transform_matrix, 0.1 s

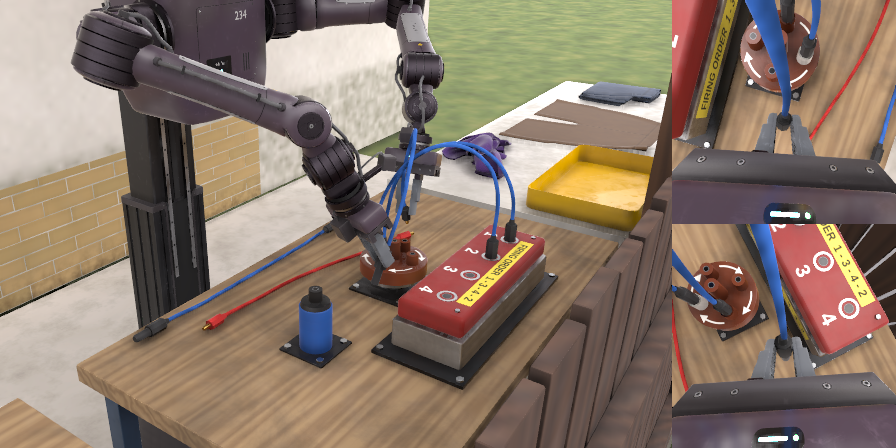R 579 -115 1001, 24 41 -88, 92 -38 8, 20. L 484 135 978, 11 -36 -93, -98 -20 -4, 17. Base. Camera 1112 -1008 1534, -52 74 -42, 82 58 1
right matrix: 0.306 0.920 0.243 0.579 0.828 -0.383 0.408 -0.115 0.469 0.077 -0.880 1.001; gripper: 0.020
left matrix: 0.170 -0.979 0.109 0.484 -0.910 -0.199 -0.363 0.135 0.377 -0.037 -0.925 0.978; gripper: 0.017
base: 0.000 0.000 0.000

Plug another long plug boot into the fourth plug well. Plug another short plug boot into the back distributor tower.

right matrix: 0.318 0.899 0.300 0.624 0.735 -0.434 0.522 -0.114 0.599 0.054 -0.799 1.016; gripper: 0.000
left matrix: 0.173 -0.975 0.140 0.514 -0.840 -0.220 -0.496 0.096 0.514 -0.032 -0.857 0.991; gripper: 0.000
